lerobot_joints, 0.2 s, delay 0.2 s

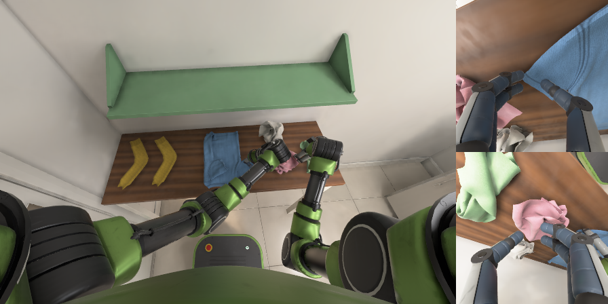R joints 18 -1 123 -8 -76 -146, 510 -344 927, 26 16 -95, -67 74 -6, 27, tips 0 -22 145, 12 22 146, -12 21 146. L joints -49 28 69 -39 -110 -66, 493 -138 830, 11 -4 -99, 30 96 0, 27, tips 0 23 146, 12 -21 147, -12 -21 147. Torso joints 621. Base. Camera 102 -2 1612, 52 0 -85, 0 -100 0
{"right_j1.pos": 18.2, "right_j2.pos": -1.4, "right_j3.pos": 123.4, "right_j4.pos": -7.9, "right_j5.pos": -76.0, "right_j6.pos": -146.1, "right_grip.pos": 21, "right_thumb_x.pos": 0.0, "right_thumb_y.pos": -22.3, "right_thumb_z.pos": 145.3, "right_index_x.pos": 11.5, "right_index_y.pos": 21.8, "right_index_z.pos": 146.4, "right_middle_x.pos": -11.5, "right_middle_y.pos": 21.2, "right_middle_z.pos": 146.2, "left_j1.pos": -48.7, "left_j2.pos": 28.1, "left_j3.pos": 68.7, "left_j4.pos": -39.1, "left_j5.pos": -110.1, "left_j6.pos": -65.5, "left_grip.pos": 21, "left_thumb_x.pos": 0.0, "left_thumb_y.pos": 22.6, "left_thumb_z.pos": 145.6, "left_index_x.pos": 11.5, "left_index_y.pos": -20.9, "left_index_z.pos": 146.7, "left_middle_x.pos": -11.5, "left_middle_y.pos": -21.2, "left_middle_z.pos": 146.5, "t1.pos": 621.0, "forward.pos": 0.0, "left.pos": 0.0, "turn_left.pos": 0.0}

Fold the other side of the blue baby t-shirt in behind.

{"right_j1.pos": 18.2, "right_j2.pos": -1.4, "right_j3.pos": 123.4, "right_j4.pos": -7.9, "right_j5.pos": -76.1, "right_j6.pos": -146.1, "right_grip.pos": 21, "right_thumb_x.pos": 0.0, "right_thumb_y.pos": -22.8, "right_thumb_z.pos": 145.9, "right_index_x.pos": 11.5, "right_index_y.pos": 22.0, "right_index_z.pos": 146.6, "right_middle_x.pos": -11.5, "right_middle_y.pos": 21.3, "right_middle_z.pos": 146.1, "left_j1.pos": -49.2, "left_j2.pos": 29.0, "left_j3.pos": 65.2, "left_j4.pos": -38.4, "left_j5.pos": -108.4, "left_j6.pos": -63.3, "left_grip.pos": 21, "left_thumb_x.pos": 0.0, "left_thumb_y.pos": 22.5, "left_thumb_z.pos": 145.7, "left_index_x.pos": 11.5, "left_index_y.pos": -21.2, "left_index_z.pos": 146.8, "left_middle_x.pos": -11.5, "left_middle_y.pos": -21.6, "left_middle_z.pos": 147.1, "t1.pos": 621.0, "forward.pos": 0.0, "left.pos": 0.0, "turn_left.pos": 0.0}
